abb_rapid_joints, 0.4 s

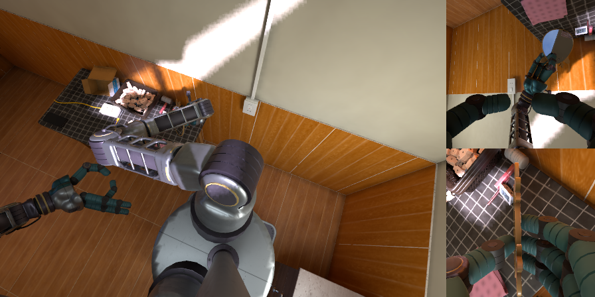R joints 1 113 -74 113 -21 -81 -169, 480 -582 145, 53 -12 -84, -68 -66 -33, 1, tips 0 -22 231, 37 9 233, 0 8 234, -37 8 234. L joints 6 73 0 85 35 60 120, 558 -100 348, -42 -76 -50, 87 -50 3, 30, tips 0 31 208, 37 -164 207, 0 -27 210, -37 -164 207. Torso joints 206. Camera 0 -54 1362, 14 -34 -93, -92 -39 0
T_ROB_R: MoveAbsJ [1.1,112.6,-74.4,113.1,-20.9,-80.8,-169.2], vmax, fine, tool0;
T_ROB_R: g_MoveTo 1.5;
T_ROB_R: Set_thumb [0.0,-21.5,230.6];
T_ROB_R: Set_index [36.8,9.0,233.0];
T_ROB_R: Set_middle [0.0,8.2,233.9];
T_ROB_R: Set_ring [-36.8,7.8,233.7];
T_ROB_L: MoveAbsJ [6.0,73.0,-0.2,85.3,34.9,59.9,119.7], vmax, fine, tool0;
T_ROB_L: g_MoveTo 29.7;
T_ROB_L: Set_thumb [0.0,30.9,208.3];
T_ROB_L: Set_index [36.8,-164.1,206.7];
T_ROB_L: Set_middle [0.0,-27.1,210.3];
T_ROB_L: Set_ring [-36.8,-164.1,206.7];
Set_torso [205.8];

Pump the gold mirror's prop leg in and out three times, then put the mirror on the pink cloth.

T_ROB_R: MoveAbsJ [-3.1,108.4,-74.3,118.6,-25.6,-79.9,-163.8], vmax, fine, tool0;
T_ROB_R: g_MoveTo 0.0;
T_ROB_R: Set_thumb [0.0,0.5,220.5];
T_ROB_R: Set_index [36.9,-0.9,228.5];
T_ROB_R: Set_middle [0.0,-5.5,228.0];
T_ROB_R: Set_ring [-36.9,-4.0,228.1];
T_ROB_L: MoveAbsJ [8.0,74.5,0.7,84.8,36.8,60.5,119.8], vmax, fine, tool0;
T_ROB_L: g_MoveTo 29.5;
T_ROB_L: Set_thumb [0.0,30.5,208.2];
T_ROB_L: Set_index [36.9,-164.0,206.8];
T_ROB_L: Set_middle [0.0,-27.5,210.5];
T_ROB_L: Set_ring [-36.9,-164.0,206.8];
